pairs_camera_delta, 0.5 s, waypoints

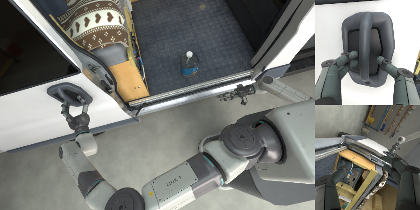R 387 -49 1004, -95 25 21, -17 16 -97, 76, tips 0 -47 146, 12 46 146, -12 46 147. L -399 -18 781, -42 -84 35, 90 -43 4, 43, tips 0 30 145, 12 -30 146, -12 -30 147. Camera 1854, -15 -36 -92

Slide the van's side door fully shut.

R: position x=+0 y=-1 z=+1 rotation rx=+0.0 ry=-0.4 rz=+0.1 grip=+1 thumb thumb_x=+0 thumb_y=+0 thumb_z=-1 index index_x=+0 index_y=+0 index_z=+0 middle middle_x=+0 middle_y=+0 middle_z=+0 | L: position x=-1 y=-5 z=+2 rotation rx=+0.0 ry=-0.1 rz=-0.2 grip=-17 thumb thumb_x=+0 thumb_y=-9 thumb_z=+0 index index_x=+0 index_y=+9 index_z=+0 middle middle_x=+0 middle_y=+9 middle_z=+0
